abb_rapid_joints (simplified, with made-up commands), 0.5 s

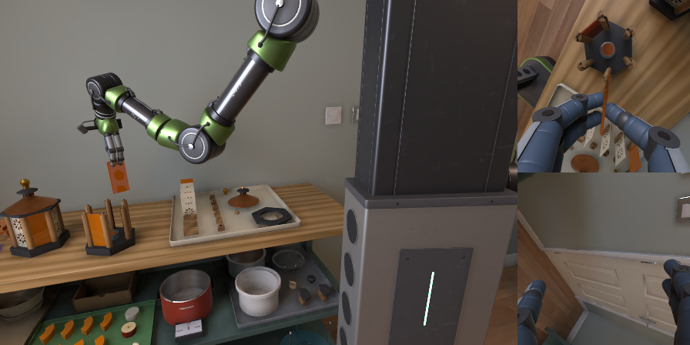R joints 6 -15 138 0 -105 0, 476 -258 247, 84 -8 -54, 53 -5 84, 126, tips 0 -75 146, 12 74 147, -12 74 147. L joints 71 34 89 16 -92 157, 301 769 275, -7 -8 -99, 73 67 -10, 0, tips 0 8 145, 12 -7 146, -12 -7 146. Torso joints 751. Base. Camera -594 288 487, 96 1 -29, 0 -100 -3
T_ROB_R: MoveAbsJ [5.7,-15.3,138.3,0.2,-105.3,0.0], v10, fine, tool0;
T_ROB_R: g_MoveTo 126.1;
T_ROB_R: Set_thumb [0.0,-74.9,145.6];
T_ROB_R: Set_index [11.5,73.7,146.7];
T_ROB_R: Set_middle [-11.5,73.7,146.7];
T_ROB_L: MoveAbsJ [70.6,33.6,89.1,16.0,-92.0,157.1], v10, fine, tool0;
T_ROB_L: g_MoveTo 0.0;
T_ROB_L: Set_thumb [0.0,8.4,144.7];
T_ROB_L: Set_index [11.5,-7.2,146.3];
T_ROB_L: Set_middle [-11.5,-7.2,146.4];
Set_torso [751.3];
Set_base [0.0,0.0,0.0];

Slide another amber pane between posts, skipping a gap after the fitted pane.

T_ROB_R: MoveAbsJ [5.9,-15.2,138.2,0.3,-105.3,-0.1], v10, fine, tool0;
T_ROB_R: Set_index [11.5,73.6,146.8];
T_ROB_R: Set_middle [-11.5,73.6,146.8];
T_ROB_L: MoveAbsJ [73.6,41.6,71.6,11.6,-81.2,160.4], v200, fine, tool0;
T_ROB_L: Set_thumb [0.0,0.8,141.1];
T_ROB_L: Set_index [11.5,-0.6,143.6];
T_ROB_L: Set_middle [-11.5,-0.6,143.6];
